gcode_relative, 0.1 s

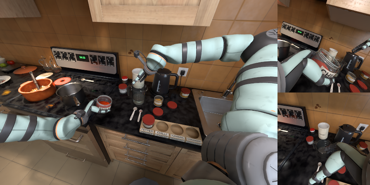R 489 -279 285, 28 55 -79, 57 -75 -33, 81, tips 13 -10 103, 18 89 104, 4 90 105. L 474 -94 206, -7 -92 -37, -99 12 -10, 53, tips 13 -7 104, 17 -74 104, 3 -72 107. Base. Camera 86 -47 577, 67 -41 -62, -51 -86 2

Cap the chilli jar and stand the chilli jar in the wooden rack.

T1 G91 G1 X-0.7 Y-0.3 Z0.2
T2 G91 G1 X-0.7 Y-0.3 Z0.2 A0.0 B0.0 C0.0 S38.1
M100 (base) -15.4 -18.5 0.0
